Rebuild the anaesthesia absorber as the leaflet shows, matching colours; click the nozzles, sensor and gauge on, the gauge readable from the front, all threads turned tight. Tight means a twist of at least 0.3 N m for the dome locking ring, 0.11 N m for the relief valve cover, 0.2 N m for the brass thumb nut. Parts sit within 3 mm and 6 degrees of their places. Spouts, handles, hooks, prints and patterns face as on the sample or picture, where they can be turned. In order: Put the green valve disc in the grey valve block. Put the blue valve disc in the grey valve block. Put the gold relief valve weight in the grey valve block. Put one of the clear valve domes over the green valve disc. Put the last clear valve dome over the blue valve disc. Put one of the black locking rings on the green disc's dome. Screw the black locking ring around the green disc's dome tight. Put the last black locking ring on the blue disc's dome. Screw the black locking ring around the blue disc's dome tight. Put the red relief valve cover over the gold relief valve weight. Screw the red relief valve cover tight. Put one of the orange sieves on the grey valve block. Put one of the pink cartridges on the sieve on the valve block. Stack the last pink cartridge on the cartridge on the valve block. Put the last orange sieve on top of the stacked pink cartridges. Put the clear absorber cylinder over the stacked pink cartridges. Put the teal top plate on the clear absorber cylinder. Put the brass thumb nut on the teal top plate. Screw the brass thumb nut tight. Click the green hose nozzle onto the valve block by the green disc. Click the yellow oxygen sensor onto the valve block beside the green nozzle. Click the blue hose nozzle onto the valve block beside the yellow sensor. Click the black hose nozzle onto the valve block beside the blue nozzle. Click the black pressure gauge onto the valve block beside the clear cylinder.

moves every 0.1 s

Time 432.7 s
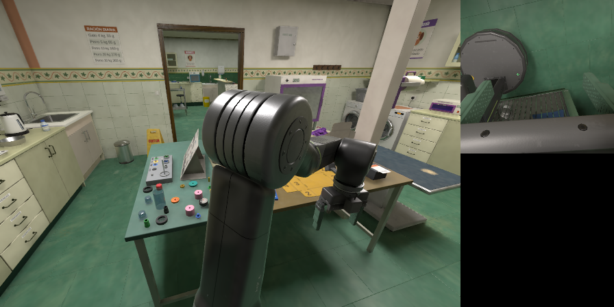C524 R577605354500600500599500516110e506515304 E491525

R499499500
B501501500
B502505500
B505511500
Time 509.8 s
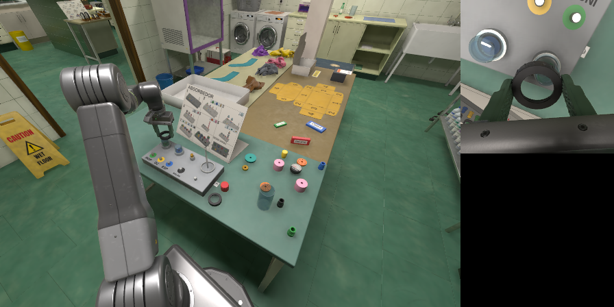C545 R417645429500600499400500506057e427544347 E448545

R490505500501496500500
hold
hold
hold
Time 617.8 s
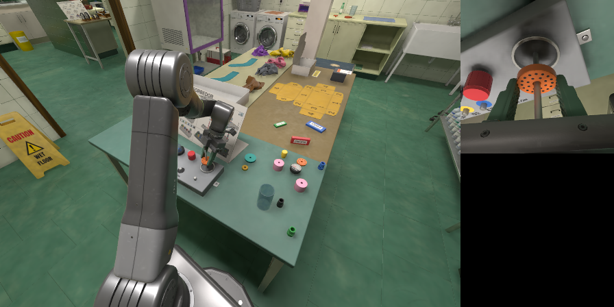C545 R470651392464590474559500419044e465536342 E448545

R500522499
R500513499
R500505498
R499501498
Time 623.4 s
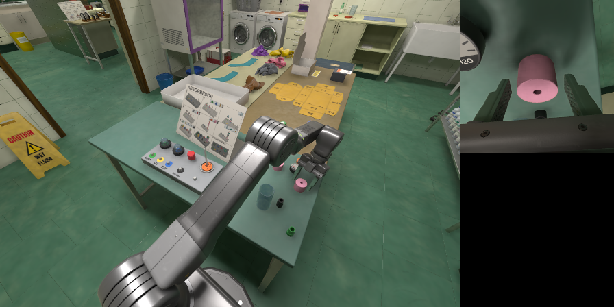C545 R575665370469591474564500423065e522573338 E448545

hold
hold
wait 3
R499499500500500500495
hold
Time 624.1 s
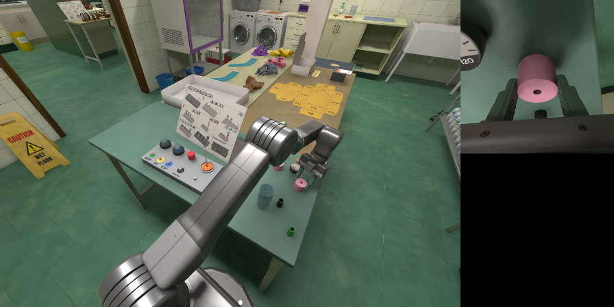C545 R575665370469591474564500423046e522573338 E448545

hold
hold
R497492500500500499504
R493483501
R481475503
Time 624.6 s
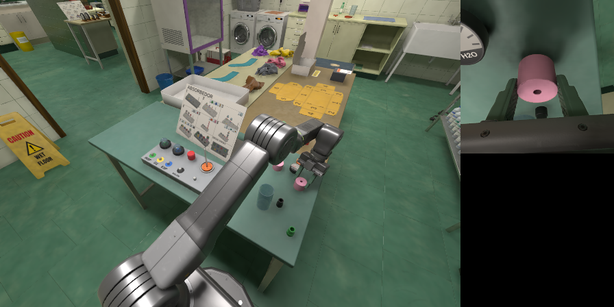C545 R574663371469591474564500423046e521570338 E448545

R469473505
R459473508500499500500
R453475510
R451477510500499501500
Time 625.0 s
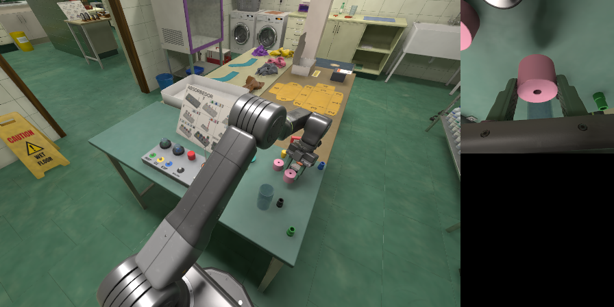C545 R558651374470592474565500424046e510555337 E448545

R451477510
R451477510500499500500
R451477509
R451477509
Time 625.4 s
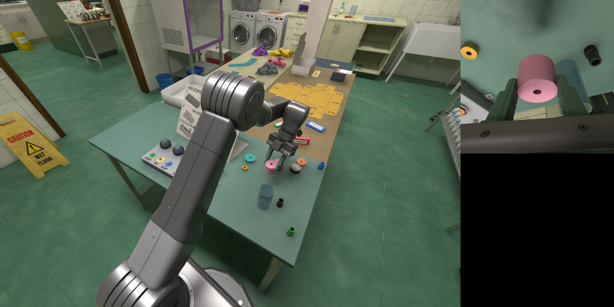C545 R537641378470592473566500425046e497543336 E448545

R452477510500499501500
R452477510
R451477509500499500500
R451477509500499500500
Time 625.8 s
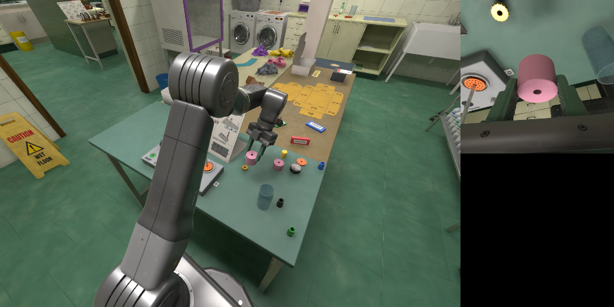C545 R517632383470592473567500426046e484534333 E448545

R451477509
R452477510500499501500
R452477509
R451478509500499500500
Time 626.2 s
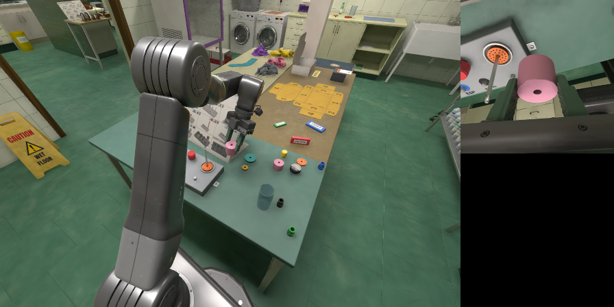C545 R497622387470591472568500427046e473528330 E448545

R451480509500499500500
R453487509
R457496508
R467504506500499501500
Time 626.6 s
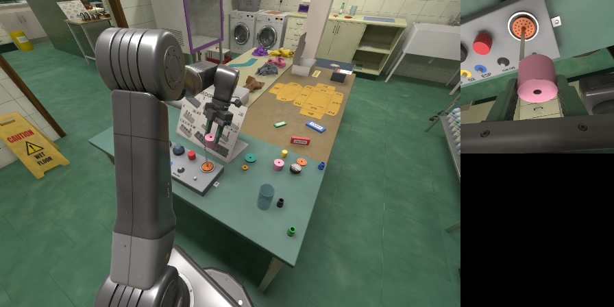C545 R477617391471591472569500427046e463525328 E448545

R479507503
R490505501
hold
hold
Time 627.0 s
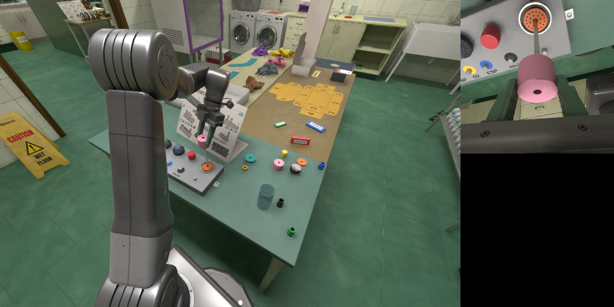C545 R471619393471591472569500428046e461525329 E448545

hold
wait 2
R501500498
hold
R501499498
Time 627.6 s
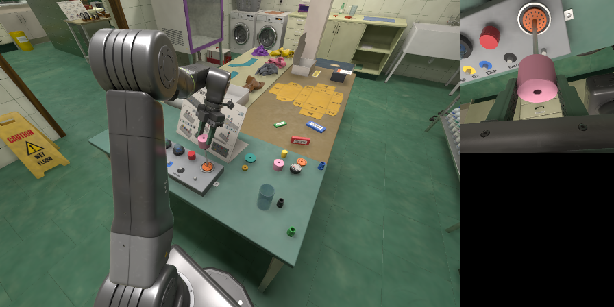C545 R471619392471591472569500428046e461525329 E448545

hold
R500499499
hold
R499503499
R499506499
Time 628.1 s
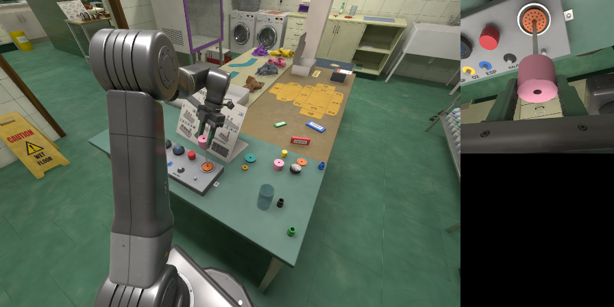C545 R471620392471591472569500428046e461525330 E448545

R499507499
R500505499
hold
R500500499
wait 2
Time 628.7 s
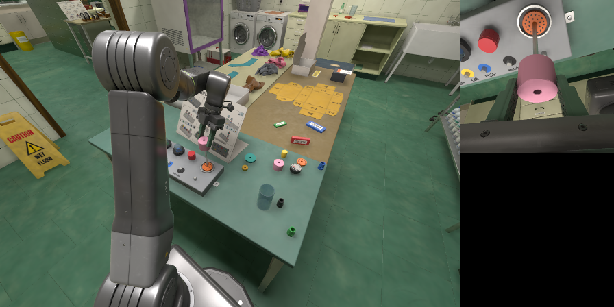C545 R471622392471591472569500428046e461526330 E448545

R500506499
R500515499
R500525498
R500533498
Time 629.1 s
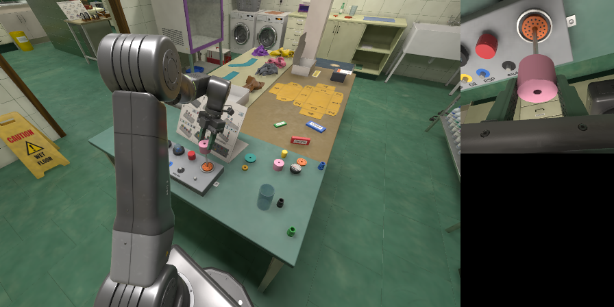C545 R471629392471591472569500428046e462528333 E448545

R500539499
R500541499
R500537499
R499530499
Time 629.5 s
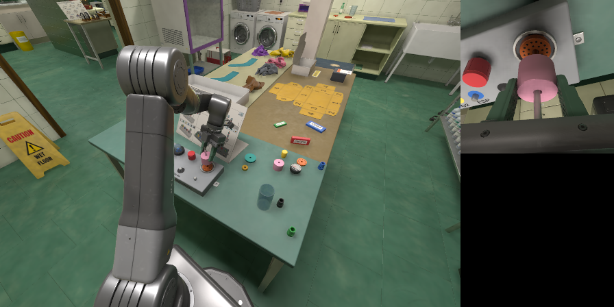C545 R472644392470591471569500428045e463534340 E448545

R499521499
R500513499
R500505499
R500501499
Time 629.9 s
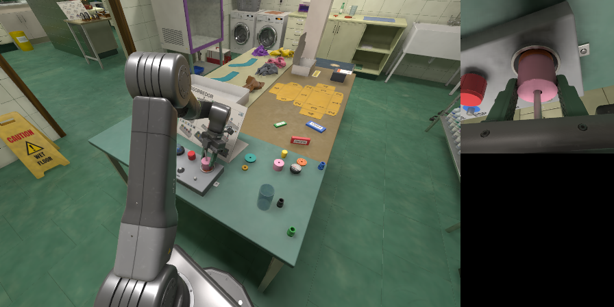C545 R471652392471591472569500428045e463537343 E448545

hold
hold
R500499499500500500517
hold
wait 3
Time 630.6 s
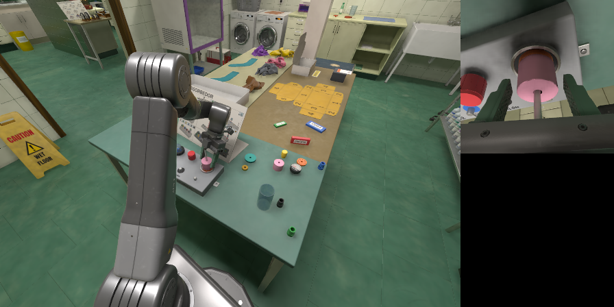C545 R471652392471591472569500428062e463537343 E448545

hold
R500495499
R501487500
R508479503501500499500
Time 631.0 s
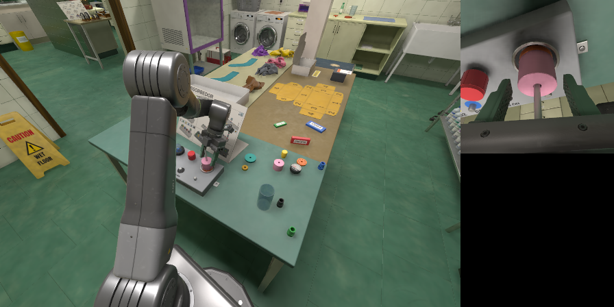C545 R472649392471591472569500428062e463536342 E448545

R518473508502500498503
R529472514503500497500
R539476518504500496500
R545480518504500495500
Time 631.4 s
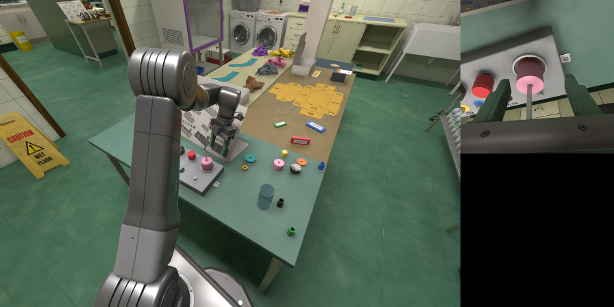C545 R486638399475594476569500428065e467534340 E448545

R548481516504500495500
R548481514505500496500
R549481511505500495500
R550482508505500495500
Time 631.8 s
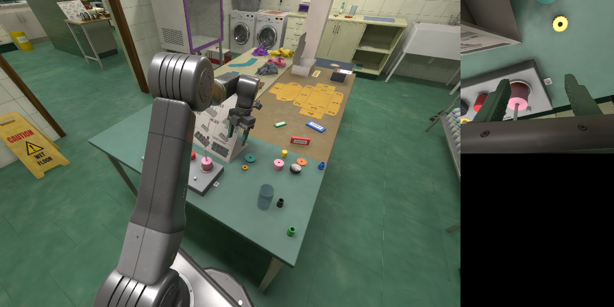C545 R507630405482597482569500428065e475537340 E448545

R551486506505500495500
R550497503505500495500
R547514500504499495500
R544527497504499495500
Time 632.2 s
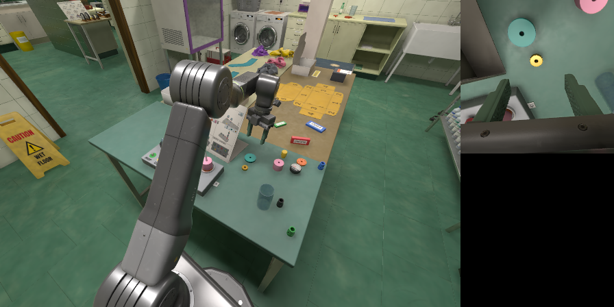C545 R528632406488599489570500428065e484540341 E448545

R542532495505500495500
R541533493505500495500
R541533492505500495500
R538533491505500495500
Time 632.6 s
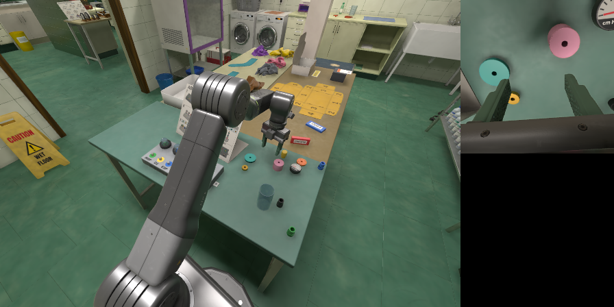C545 R546646403495600496570500428065e493547342 E448545

R534532490504500495500
R527527491503500496500
R518521494502500497500
R509512497502500498500
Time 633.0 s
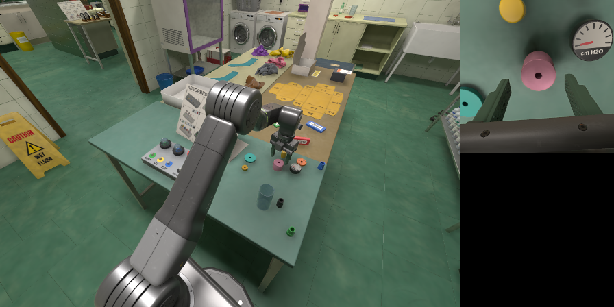C545 R556657400500600500570500428065e499552343 E448545

R502505498
hold
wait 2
R499500500
R499501500
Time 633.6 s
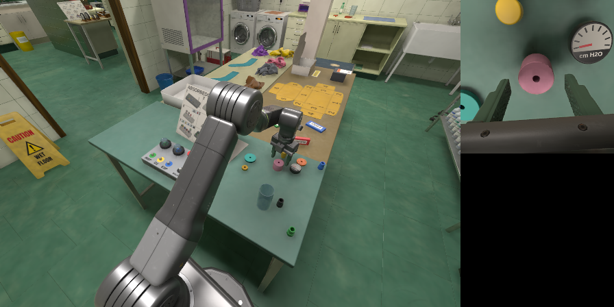C545 R556658400500600500570500429065e500552343 E448545

R499507500
R499513499
R499517499
R499515499
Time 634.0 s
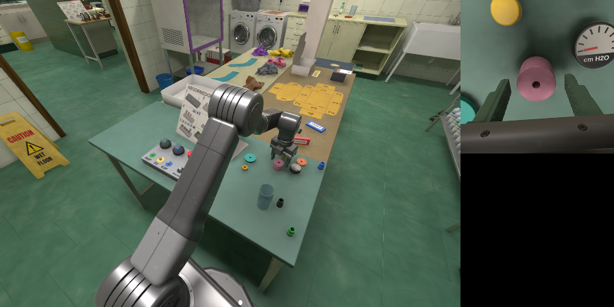C545 R556663400500600500570500429065e501555344 E448545

R499510500
hold
hold
R499498499500500500477
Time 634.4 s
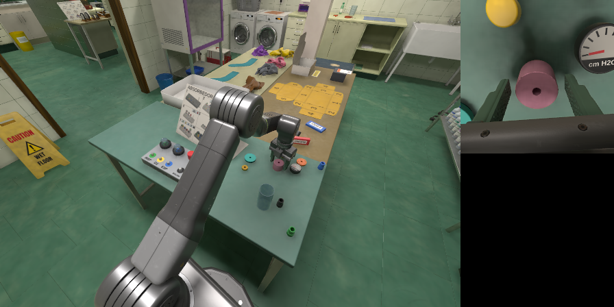C545 R556666400500600500570500429065e501556345 E448545

hold
hold
hold
hold
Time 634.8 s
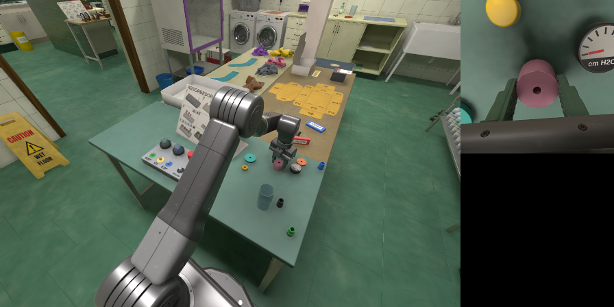C545 R556666400500600500570500428046e501556345 E448545

hold
hold
R499500500500500500495
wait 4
R497491499500500500504
R493482498
R482472498
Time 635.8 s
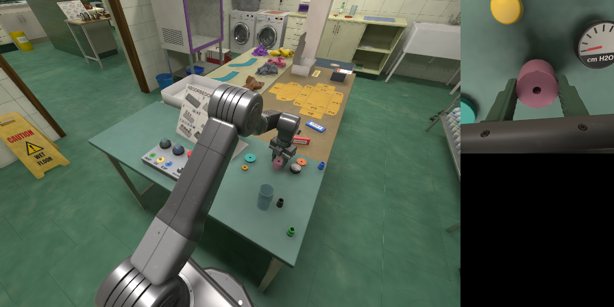C545 R556663400500600500570500428046e500554343 E448545

R469469497500499500500
R459469496500498500500
R453471495500498500500
R451471494500498500500
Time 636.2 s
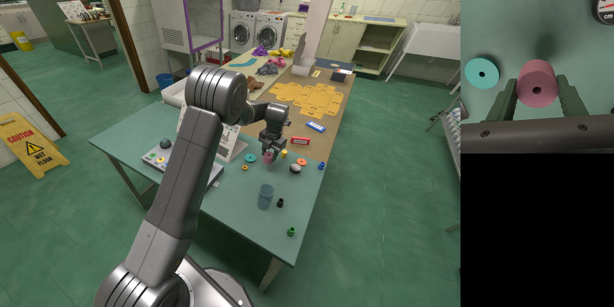C545 R542651399500600500571500430046e489541338 E448545

R451471494499498500500
R451471495499498500500
R451472495500498501500
R451472495500498501500
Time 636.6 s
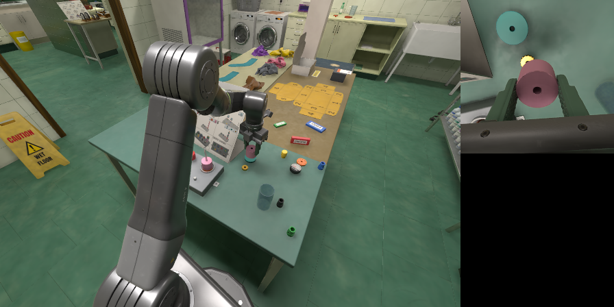C545 R521639397501600500573499432046e476529331 E448545

R452472495500498500500
R452471495500498500500
R451471494500498500500
R451472494500498501500
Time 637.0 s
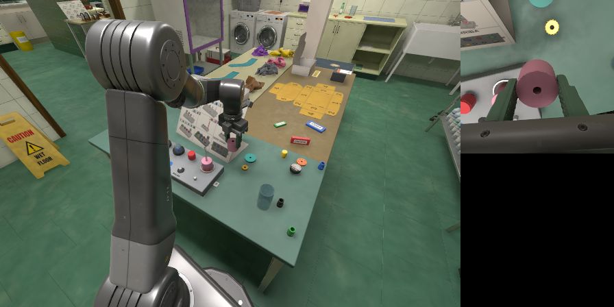C545 R498626395501600500575500434046e464520322 E448545

R451474495500498501500
R452482495500498501500
R454492495500498500500
R465501496
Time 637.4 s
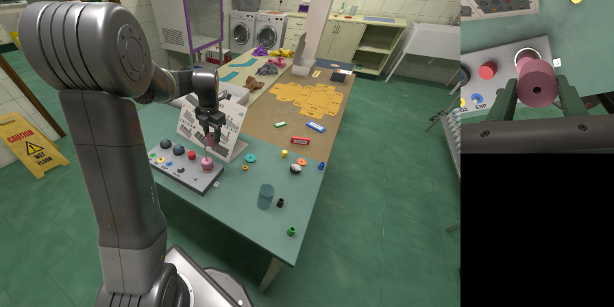C545 R480618393500600500577500436046e455516314 E448545

R477506497500499500500
R490506498
hold
R500499499
